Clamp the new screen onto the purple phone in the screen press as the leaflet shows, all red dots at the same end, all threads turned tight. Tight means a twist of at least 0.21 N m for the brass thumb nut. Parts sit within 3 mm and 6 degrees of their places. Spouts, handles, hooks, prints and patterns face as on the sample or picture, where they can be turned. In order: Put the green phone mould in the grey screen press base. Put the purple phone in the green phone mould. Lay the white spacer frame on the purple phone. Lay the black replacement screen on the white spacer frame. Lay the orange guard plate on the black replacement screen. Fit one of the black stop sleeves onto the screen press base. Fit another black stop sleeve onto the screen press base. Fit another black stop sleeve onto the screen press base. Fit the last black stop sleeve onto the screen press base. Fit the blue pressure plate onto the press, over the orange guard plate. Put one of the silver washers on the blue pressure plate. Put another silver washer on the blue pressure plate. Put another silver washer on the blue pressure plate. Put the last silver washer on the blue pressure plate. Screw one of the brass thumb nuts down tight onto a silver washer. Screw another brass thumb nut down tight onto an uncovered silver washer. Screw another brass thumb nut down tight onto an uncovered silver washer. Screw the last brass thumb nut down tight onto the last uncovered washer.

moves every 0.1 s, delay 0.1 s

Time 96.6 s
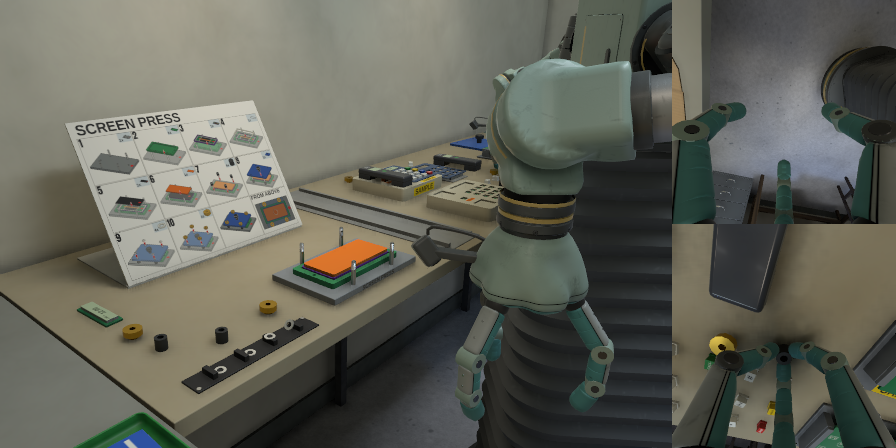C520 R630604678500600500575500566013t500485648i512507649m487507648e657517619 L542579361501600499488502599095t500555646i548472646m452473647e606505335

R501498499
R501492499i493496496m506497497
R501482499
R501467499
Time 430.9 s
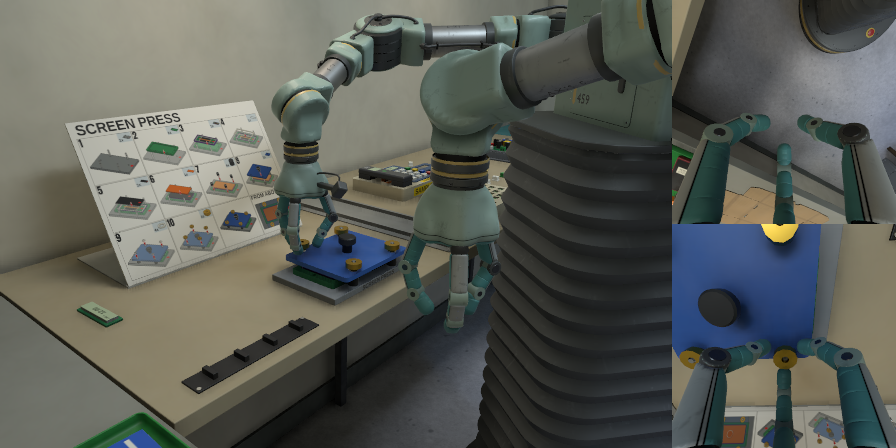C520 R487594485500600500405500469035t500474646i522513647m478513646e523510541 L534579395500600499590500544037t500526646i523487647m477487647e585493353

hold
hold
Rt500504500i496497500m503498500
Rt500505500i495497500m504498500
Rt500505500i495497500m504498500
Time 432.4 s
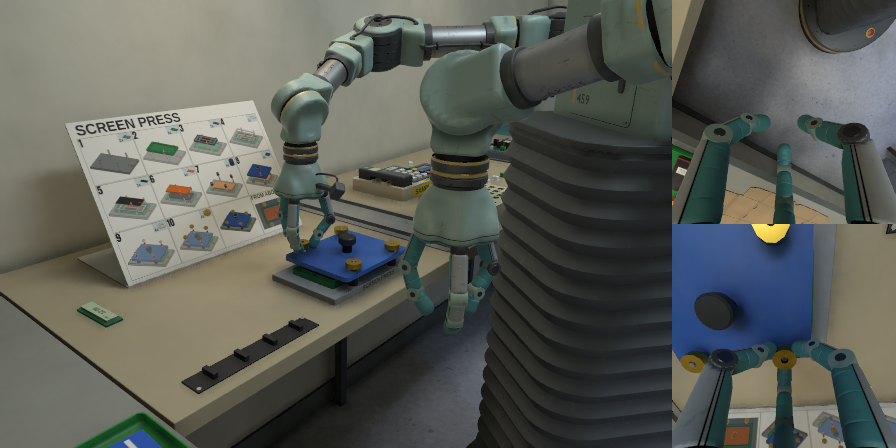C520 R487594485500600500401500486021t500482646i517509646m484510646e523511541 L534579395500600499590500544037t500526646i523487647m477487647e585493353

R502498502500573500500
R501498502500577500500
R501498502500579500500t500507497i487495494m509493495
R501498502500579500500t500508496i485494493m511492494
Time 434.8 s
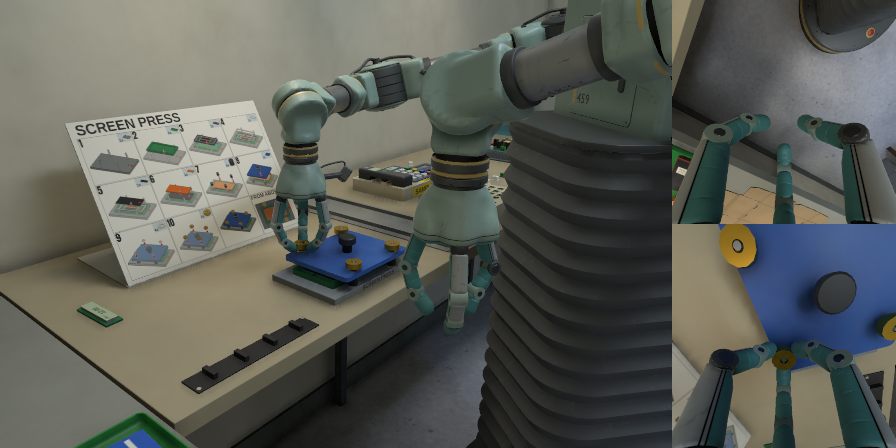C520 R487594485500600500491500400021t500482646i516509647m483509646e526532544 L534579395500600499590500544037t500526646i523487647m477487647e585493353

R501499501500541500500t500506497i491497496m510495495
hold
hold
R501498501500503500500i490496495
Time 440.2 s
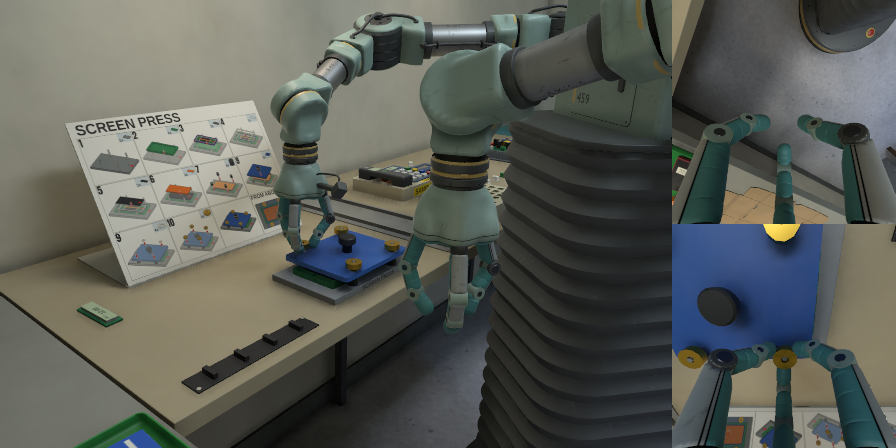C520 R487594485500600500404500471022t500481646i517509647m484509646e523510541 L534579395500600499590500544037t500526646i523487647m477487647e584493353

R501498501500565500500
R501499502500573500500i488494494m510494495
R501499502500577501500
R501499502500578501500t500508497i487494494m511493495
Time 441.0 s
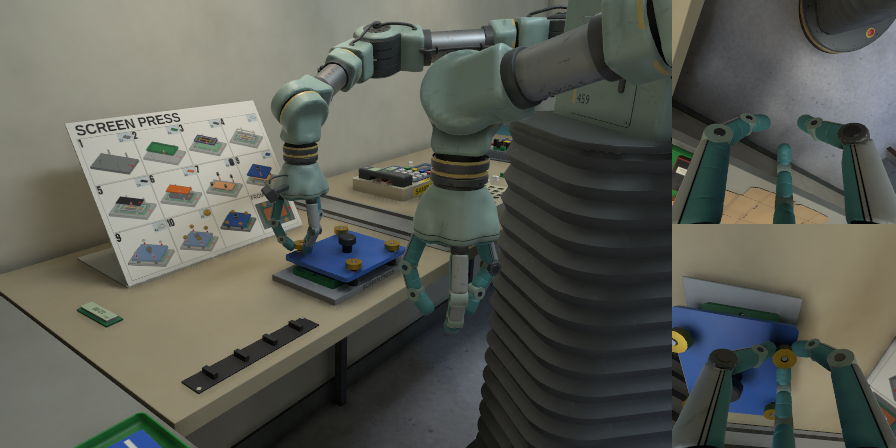C520 R487594485500600500461500592021t500481646i517509647m484509646e524514542 L534579394500600499590500544037t500526646i523487647m477487647e585493353

R502499502500579500500e501514500
R502499502500579500500
R502499502500579500500
R502499502500579500500
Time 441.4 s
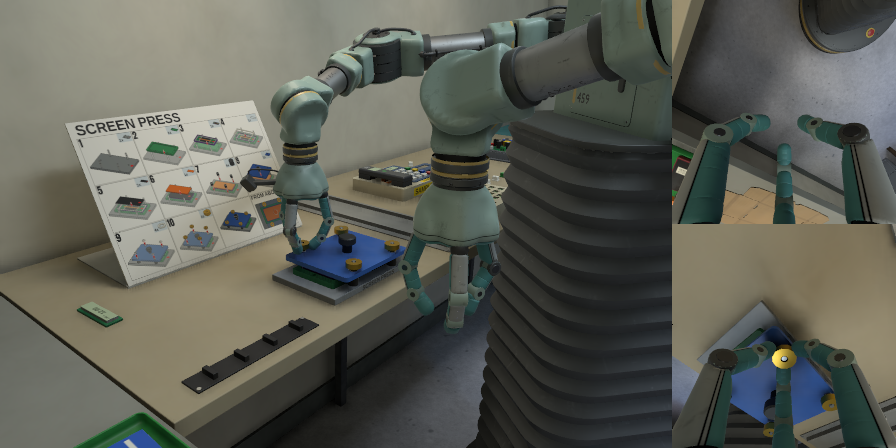C520 R487594485500600500553500585021t500481646i517509647m484508646e524519544 L534579394500600499590500544037t500526646i523487647m477487647e584493353

R502499502500579500500
R502499502500580500500
R502499502500580500500
R502499502500580500500
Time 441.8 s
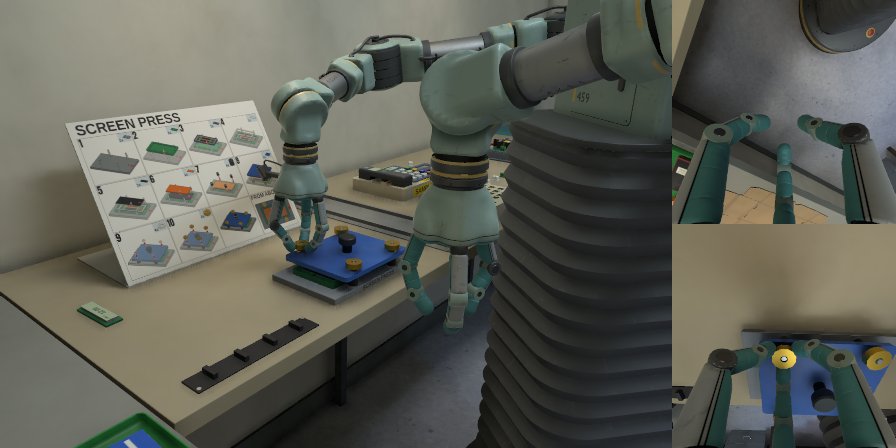C520 R486594485500600500599500515021t500481646i516509646m484508646e525522544 L534579395500600499590500544037t500526646i523487647m477487647e584493353

R502499502500579499500
R502499502500579499500e503518497
R502499502500579499500
R502499501500579500500t500511495m514494493
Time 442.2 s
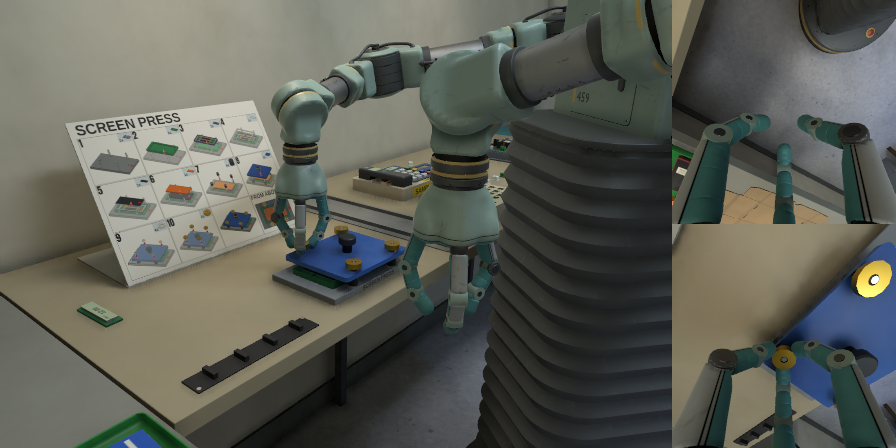C520 R486594485500600500583500444021t500481646i516509646m483508646e525525545 L534579395500600499590500544037t500526646i523487647m477487647e584493353

R502499501500579500500
R503499501500579500500
R502499501500578500500
R502499501500571500500
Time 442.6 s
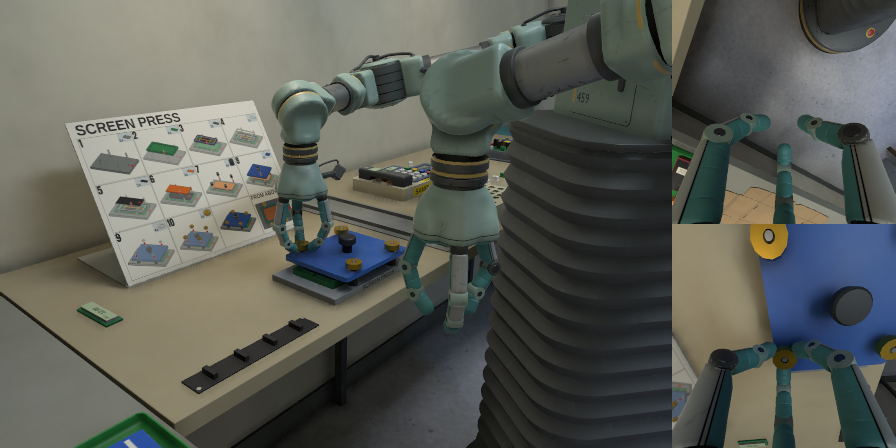C520 R486595486500600500512500401021t500482646i516510646m483509646e526531545 L534579395500600499590500544037t500526646i523487647m477487647e584493353

R502499501500561500500
R502499501500541500500
R502498501500523500500
hold
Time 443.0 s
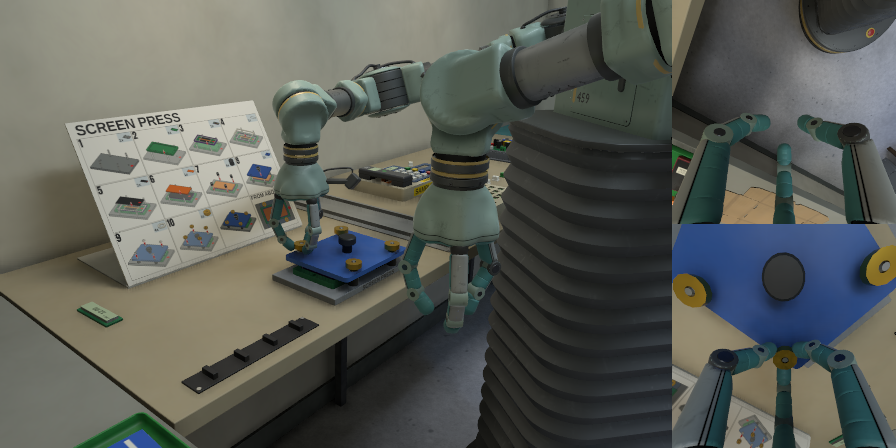C520 R487595486500600500446500416021t500482646i516510647m483510646e527535544 L534579395500600499590500544037t500526646i523487647m477487647e584493353

hold
hold
hold
R501499501500498500500t500507497i490494495m511494495
R501499501500494500500t500502499i496498499m504498499
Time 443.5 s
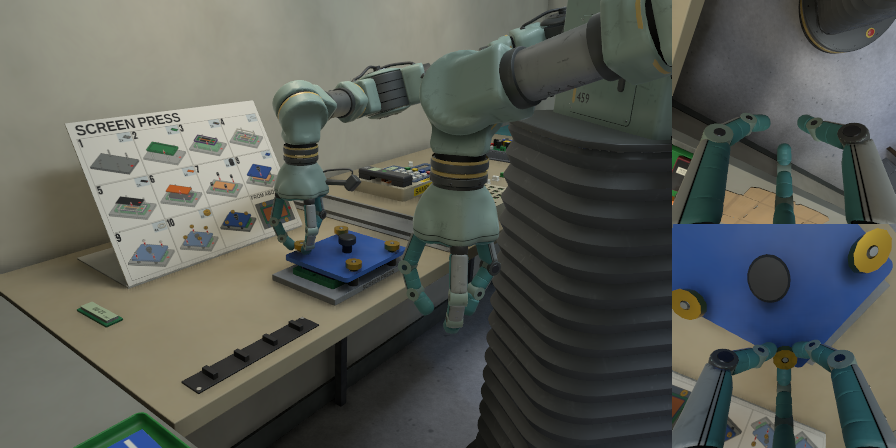C520 R487595486500600500439500421021t500482646i516510647m483510646e527535544 L534579395500600499590500544037t500526646i523487647m477487647e584493353

R501498501500481500500t500499500i501500500m499500500
R501499501500466500500t500498500i502501500m498501500
R501499501500448500500t500497500i503501500m498502500
R501499501500435500500t500496500i504502500m497503500
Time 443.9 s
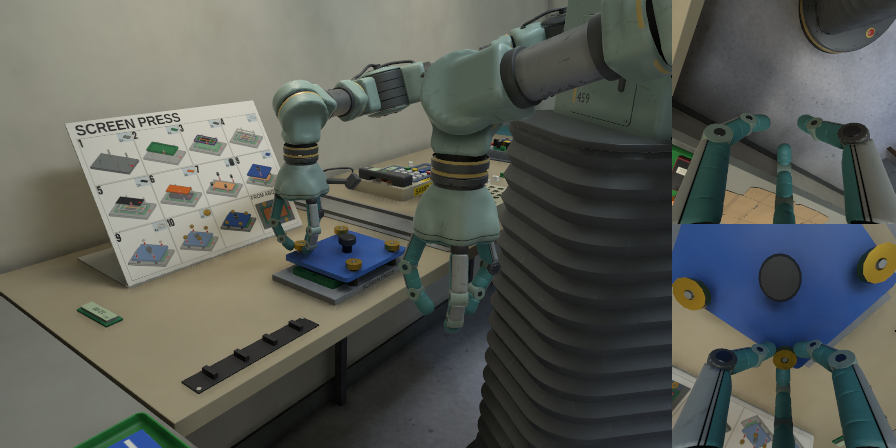C520 R487595486500600500458500409025t500480646i518511647m480510647e527533544 L534579395500600499590500544037t500526646i523487647m477487647e584493353

R501498501499427500500t500496500i504502499m497503499
R501498501500424500500t500497500m498502499
R501498501500422500500t500498500i502500500m499501500
R501498501500422500500e497489496
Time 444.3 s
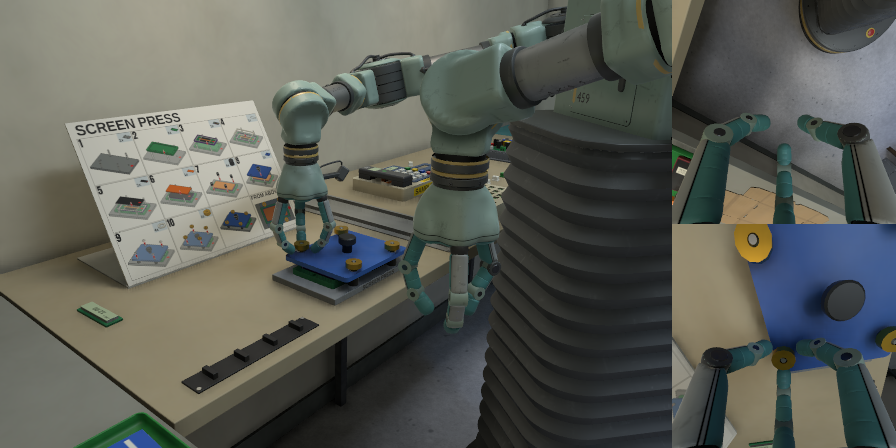C520 R487595485500600500524500403033t500476646i521513646m478513646e526529544 L534579395500600499590500544037t500526646i523487647m477487647e584493353

R501498501500421500500
R501499502500422500500
R501499502500421500500
R501499502500422500500
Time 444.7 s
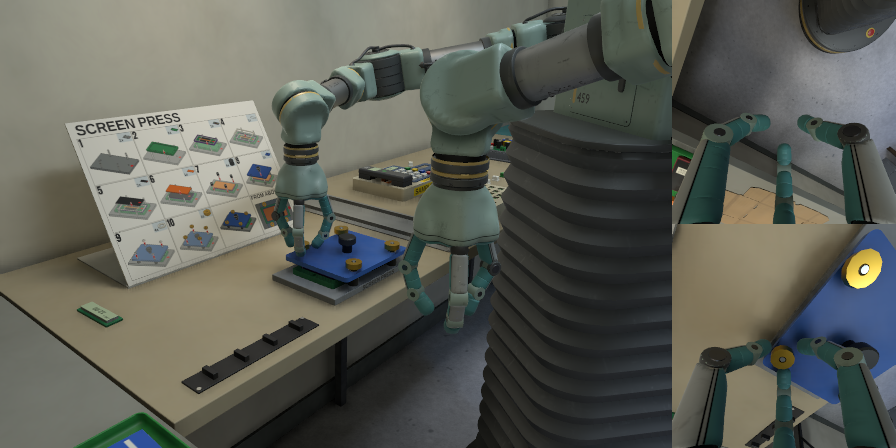C520 R487595485500600500593500463035t500475646i523513647m477513647e525524544 L534579395500600499590500544037t500526646i523487647m477487647e584493353

R501498501500421500500
R501498501500421500500
R501498501500421500500
R501499501500422500500
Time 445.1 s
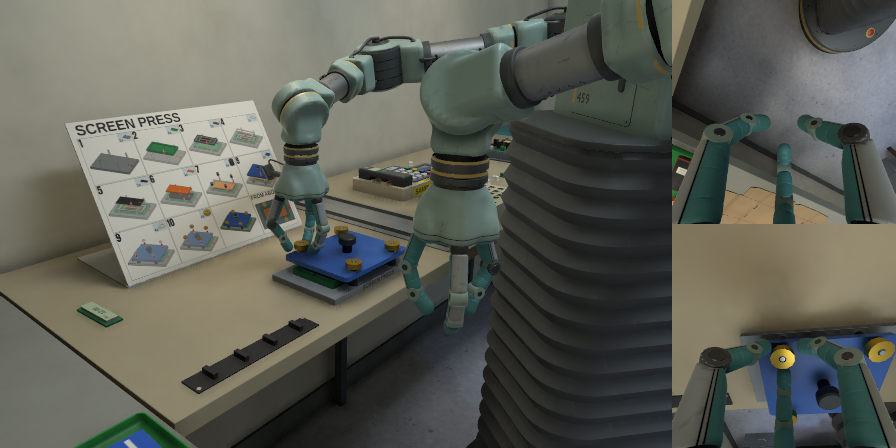C520 R487595485500600500589500546035t500475646i523513647m477513647e524520544 L534579395500600499590500544037t500526646i523487647m477487647e584493353

R501499501500422499500
R501499501500422499500
R501498501500421500500
R501498501499421500500
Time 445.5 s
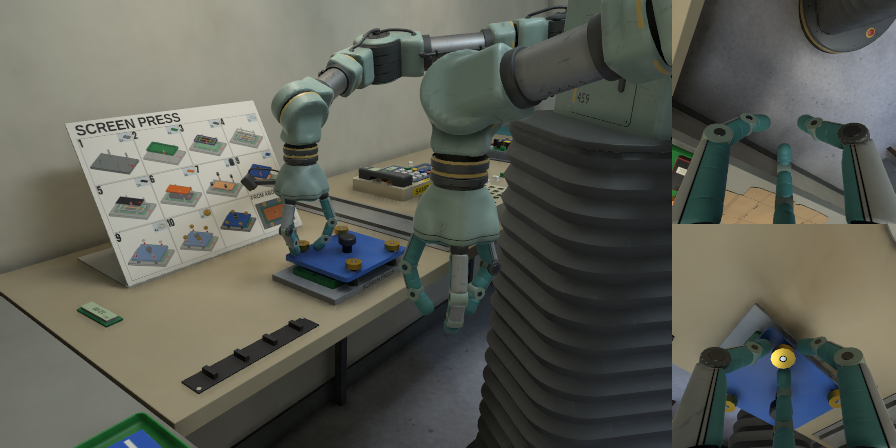C520 R487595486500600501525499597035t500475646i523513647m477513647e524516543 L534579395500600499590500544037t500526646i523487647m477487647e584493353

R502499501499421500500
R501498501499421500500
R501499501500421500500
R501499501500421500500
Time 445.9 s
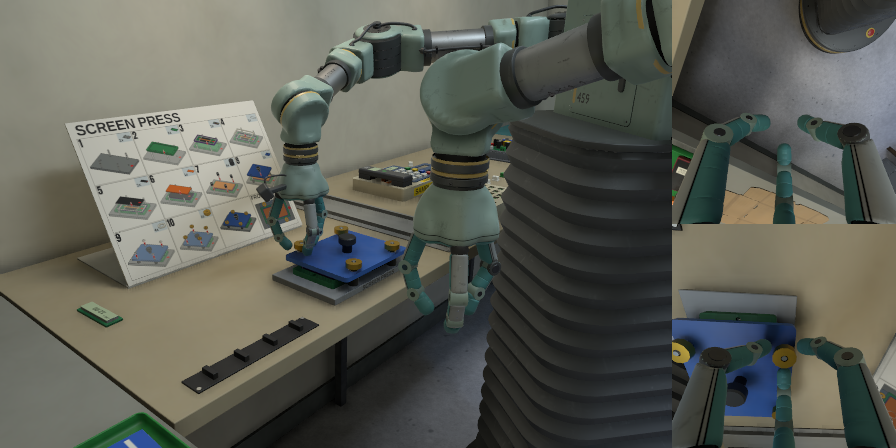C520 R487595485500600500452500588035t500475646i523513647m477513647e524514542 L534579395500600499590500544037t500526646i523487647m477487647e584493353

R501499501500422500500
R501498502500423500500
R501498502500430500500
R501498502500440500500
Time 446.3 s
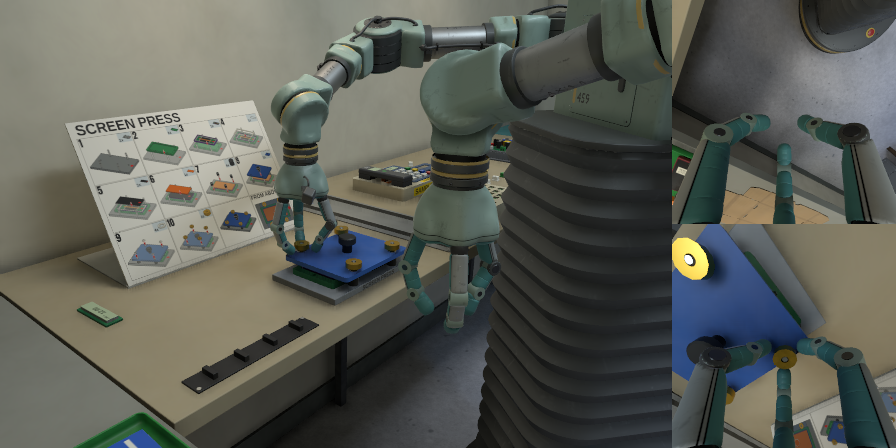C520 R487595485500600500403500523035t500475646i523513647m477513647e523511541 L534579395500600499590500544037t500526646i523487647m477487647e584493353

R501498501500459500500
hold
hold
hold
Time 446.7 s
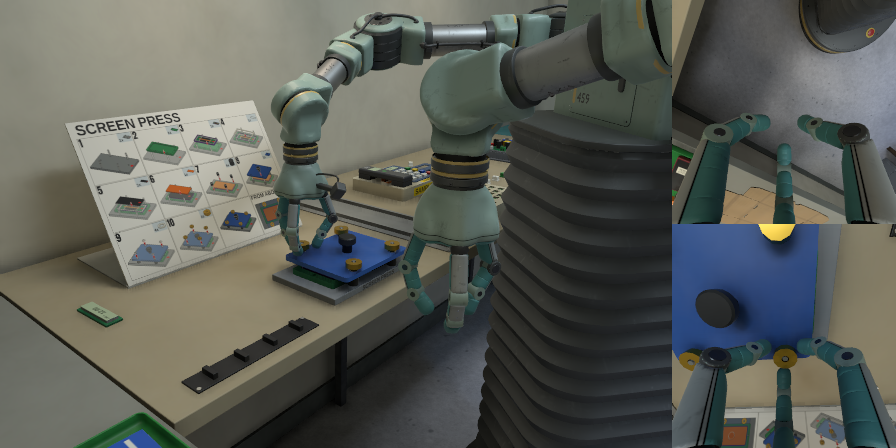C520 R487594486500600500405500470035t500475646i523513647m477513647e523510541 L534579395500600499590500544037t500526646i523487647m477487647e584493353

hold
hold
Rt500503501i496498500m504498500
Rt500504501i495498500m505497500
Rt500505500i495498500
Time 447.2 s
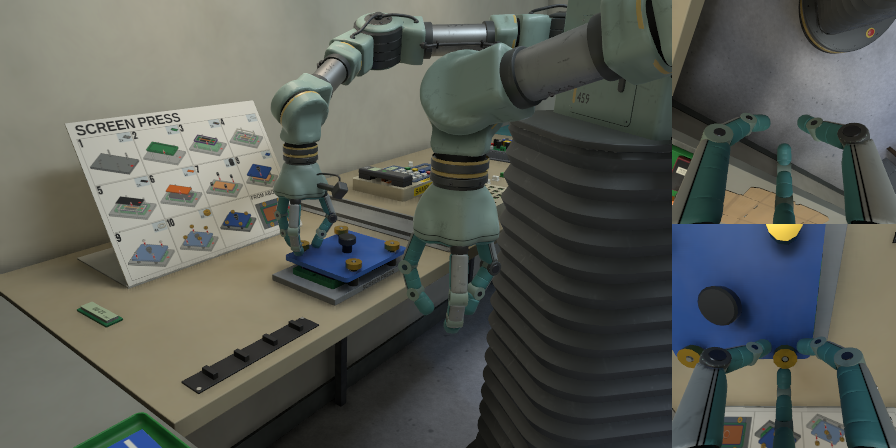C520 R487594486500600500405500468034t500475646i522512647m478513647e523510541 L534579395500600499590500544037t500526646i523487647m477487647e584493353

Rt500506500i495497500m505497500
Rt500506500i495497500m505497500
Rt500505500i500500499m501500500
Rt500504498i494497497m506497497
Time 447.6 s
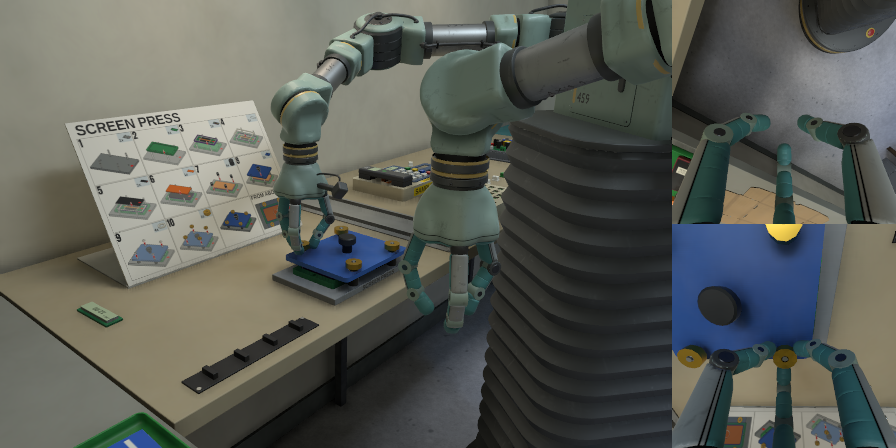C520 R487594485500600500405500468023t500481647i518510648m482510648e523510541 L534579395500600499590500544037t500526646i523487647m477487647e584493353

Rt500507496i489493494m511494494
R501500501500502500500t500507496m511493494
R501499501500515500500i489493495m511494495
R501499501500532500500m510495495e501509501
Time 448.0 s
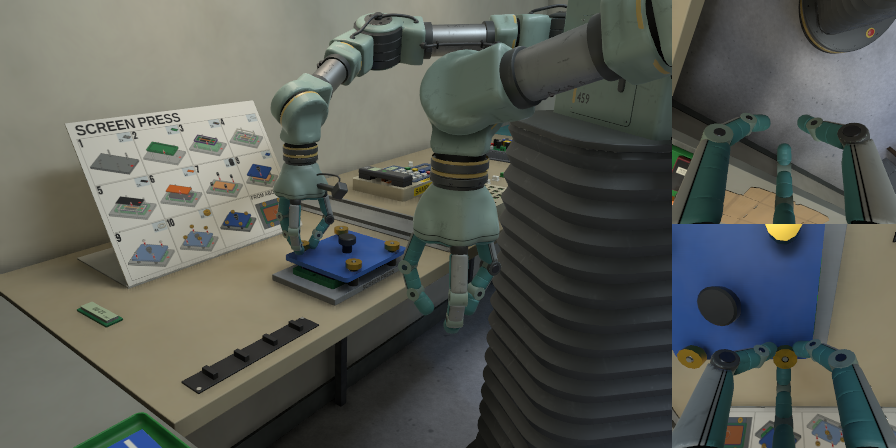C520 R487595486500600500405500469021t500482647i517510647m483509646e523510541 L534579395500600499590500544037t500526646i523487647m477487647e584493353

R502499501500551500500
R502499501500565500500i489495495
R501499501500573501500
R501499501500577501500
